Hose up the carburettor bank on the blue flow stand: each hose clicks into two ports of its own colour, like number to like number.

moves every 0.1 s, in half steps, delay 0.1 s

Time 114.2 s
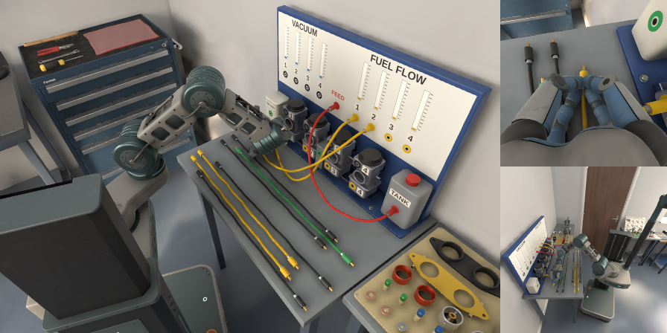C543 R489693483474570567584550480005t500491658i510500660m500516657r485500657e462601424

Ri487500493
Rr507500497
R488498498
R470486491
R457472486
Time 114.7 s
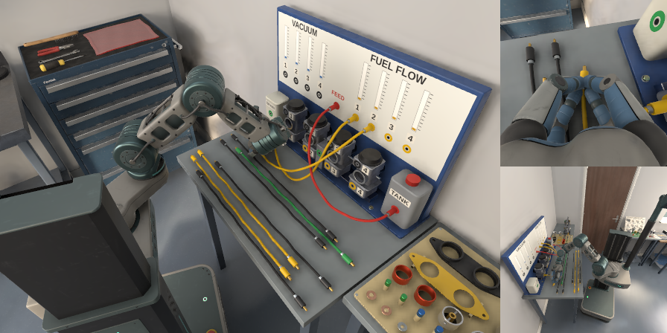C543 R486692482474570567584550481005t500491658i510500660m500516657r484500657e460599423

R454460483
R464452487
R477442492
R493438490499502503500
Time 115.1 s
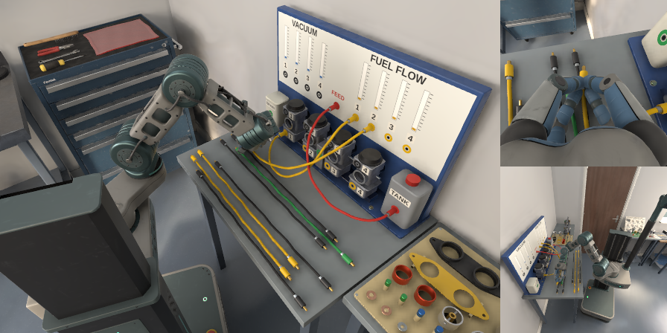C543 R479683479474570567584550480005t500491658i510500660m500516657r484500657e453593422

R504438479496506502500
R512446467494512501500
R515460454491520499500
R523472447491528499500
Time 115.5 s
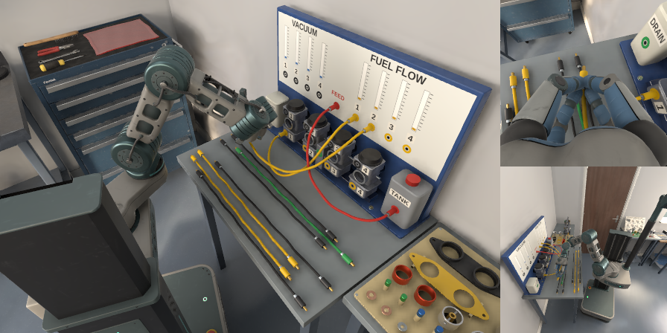C543 R481670473480573566582549470005t500491658i510500660m500516657r484500657e443585420

R529478444488536498500
R532484447487544499500
R534492453488552498500
R539496458491558495500
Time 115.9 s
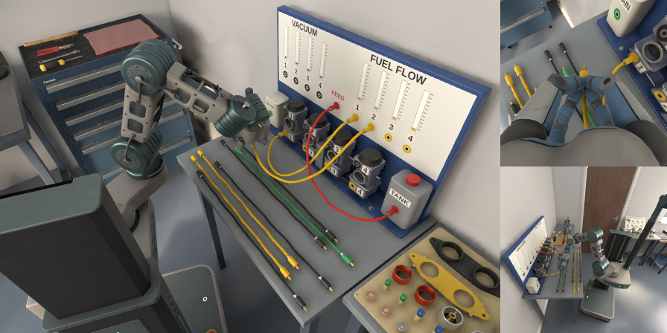C543 R487667463498578563571545446005t500491658i510500660m500516657r484500657e435581418

R539498459495560493500
R538500462499560494500
R538502462503560492500
R540506466507558491500
